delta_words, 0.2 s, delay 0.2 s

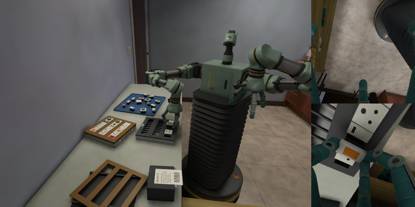R 101 568 908, -4 100 2, 97 4 -26, 28, tips 0 -48 148, 6 7 145, -6 7 145. L 429 364 715, 0 100 0, -70 0 72, 142, tips 0 82 147, 71 -41 147, -71 -41 147. Base. Camera 658, -1 43 90, 100 1 0

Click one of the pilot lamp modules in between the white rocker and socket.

R left 1 down 18 tipaway 1 tipright 1 close 15t500523496i490488492m512489492 L right 0 B500500500
